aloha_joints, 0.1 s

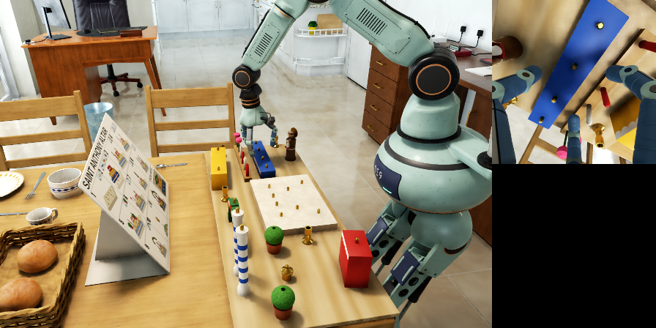R joints 31 42 99 0 40 -31, 392 -271 84, -13 1 -99, 99 -1 -13, 86, tips 0 -51 147, 44 25 146, -44 26 146. Torso joints 284. Base. Camera 636 922 663, -15 -87 -47, -98 18 -2
[0.544, 0.729, 1.727, 0.003, 0.693, -0.537, 0.60, 0.000, -0.051, 0.147, 0.044, 0.025, 0.146, -0.044, 0.026, 0.146, 0.284, 0.000, 0.000, 0.000]

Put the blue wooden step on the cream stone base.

[0.544, 0.728, 1.728, 0.003, 0.692, -0.537, 0.60, 0.000, -0.051, 0.147, 0.044, 0.025, 0.146, -0.044, 0.026, 0.146, 0.284, 0.000, 0.000, 0.000]
